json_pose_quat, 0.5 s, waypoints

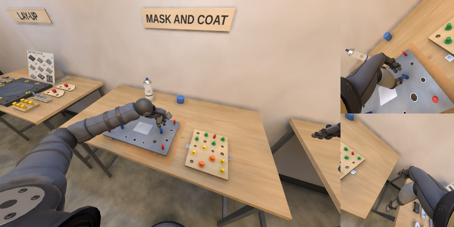R 460 -370 277, 0 0 -100, 100 0 0, 96, tips 15 -12 123, 21 106 124, 4 106 125, -13 107 122, -28 104 102. L 555 216 105, 0 0 -100, -100 10 0, 19, tips 15 -29 124, 24 -64 126, 6 -64 126, -10 -40 66, -21 -40 60. Base. Head 18 41. Camera 130 26 594, 72 23 -66, 31 -95 0
{"right": {"position": [0.460, -0.370, 0.277], "rotation": [0.000, -0.707, -0.707, 0.000], "gripper": 0.096, "thumb": [0.015, -0.012, 0.123], "index": [0.021, 0.106, 0.124], "middle": [0.004, 0.106, 0.125], "ring": [-0.013, 0.107, 0.122], "little": [-0.028, 0.104, 0.102]}, "left": {"position": [0.555, 0.216, 0.105], "rotation": [0.000, 0.671, -0.742, -0.001], "gripper": 0.019, "thumb": [0.015, -0.029, 0.124], "index": [0.024, -0.064, 0.126], "middle": [0.006, -0.064, 0.126], "ring": [-0.010, -0.040, 0.066], "little": [-0.021, -0.040, 0.060]}, "base": [0.000, 0.000, 0.000], "head": [0.311, 0.721]}

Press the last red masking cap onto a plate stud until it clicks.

{"right": {"position": [0.460, -0.370, 0.278]}, "left": {"position": [0.596, 0.028, 0.105], "rotation": [0.002, 0.524, -0.852, 0.001], "thumb": [0.015, -0.030, 0.124], "index": [0.023, -0.064, 0.126], "ring": [-0.010, -0.040, 0.065], "little": [-0.021, -0.040, 0.059]}}
